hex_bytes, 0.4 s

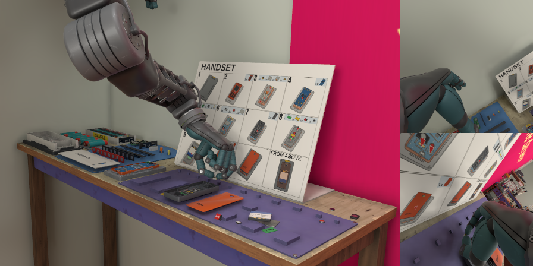R 40 278 909, -5 98 -20, 91 -3 -41, 0, tips 18 36 106, 19 55 108, 6 44 63, -10 43 56. L -176 -149 1178, 0 100 0, -72 0 -69, 96, tips 15 12 123, 21 -106 124, 4 -106 125, -13 -107 122. Base. Camera 296, 0 18 98, 100 -2 0

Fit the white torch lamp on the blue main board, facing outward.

9114FE6DB76C8943BAFFF800800800800800800800800800800800800800800800800800800000800800800800800800800800800800800800800800800
